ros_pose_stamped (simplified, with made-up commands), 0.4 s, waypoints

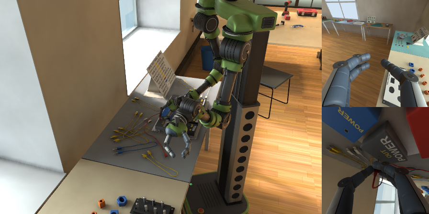R 365 -241 78, 69 4 -73, -34 90 -27, 2, tips 0 -11 145, 12 2 142, -12 14 146. L 470 639 512, 15 92 -35, 98 -19 -8, 24, tips 0 21 145, 12 -20 146, -12 -20 146. Base. Camera 700 1493 1313, -16 -82 -55, -98 20 -2
right_pose: {position: {x: 0.3652, y: -0.2413, z: 0.0780}, orientation: {x: -0.213, y: 0.905, z: -0.063, w: 0.364}}
right_gripper: {position: 0.0020}
right_thumb: {thumb_x: 0.0000, thumb_y: -0.0112, thumb_z: 0.1449}
right_index: {index_x: 0.0115, index_y: 0.0018, index_z: 0.1424}
right_middle: {middle_x: -0.0115, middle_y: 0.0139, middle_z: 0.1464}
left_pose: {position: {x: 0.4699, y: 0.6385, z: 0.5121}, orientation: {x: -0.649, y: -0.503, z: -0.418, w: 0.388}}
left_gripper: {position: 0.0238}
left_thumb: {thumb_x: 0.0000, thumb_y: 0.0208, thumb_z: 0.1452}
left_index: {index_x: 0.0115, index_y: -0.0201, index_z: 0.1463}
left_middle: {middle_x: -0.0115, middle_y: -0.0201, middle_z: 0.1463}
base: {forward: 0.0000, left: 0.0000, turn_left: 0.000}

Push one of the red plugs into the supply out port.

right_pose: {position: {x: 0.3672, y: -0.2401, z: 0.0764}, orientation: {x: -0.216, y: 0.901, z: -0.072, w: 0.369}}
right_gripper: {position: 0.0000}
right_thumb: {thumb_x: 0.0000, thumb_y: -0.0035, thumb_z: 0.1419}
right_index: {index_x: 0.0115, index_y: 0.0021, index_z: 0.1426}
right_middle: {middle_x: -0.0115, middle_y: -0.0035, middle_z: 0.1386}
left_pose: {position: {x: 0.4699, y: 0.6386, z: 0.5121}, orientation: {x: -0.649, y: -0.503, z: -0.419, w: 0.389}}
left_gripper: {position: 0.0242}
left_thumb: {thumb_x: 0.0000, thumb_y: 0.0211, thumb_z: 0.1453}
left_index: {index_x: 0.0115, index_y: -0.0200, index_z: 0.1462}
left_middle: {middle_x: -0.0115, middle_y: -0.0200, middle_z: 0.1462}
base: {forward: 0.0001, left: 0.0000, turn_left: 0.000}
